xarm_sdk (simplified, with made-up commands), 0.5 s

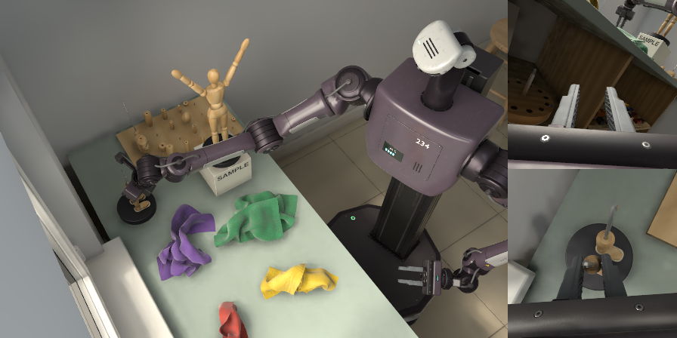R 646 -602 866, 14 -47 -87, -96 -29 0, 20. L 192 149 633, 64 -76 12, -72 -54 43, 30. Base. Camera 1010 281 2207, -41 -40 -82, -68 73 -2
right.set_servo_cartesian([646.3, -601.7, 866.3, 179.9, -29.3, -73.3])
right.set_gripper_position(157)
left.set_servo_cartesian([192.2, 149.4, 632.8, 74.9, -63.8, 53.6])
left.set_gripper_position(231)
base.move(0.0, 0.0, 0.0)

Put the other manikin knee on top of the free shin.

right.set_servo_cartesian([646.2, -601.6, 865.2, 179.8, -29.4, -73.3])
right.set_gripper_position(234)
left.set_servo_cartesian([192.2, 149.3, 632.8, 74.9, -63.7, 53.6])
base.move(-0.2, -0.1, 0.0)
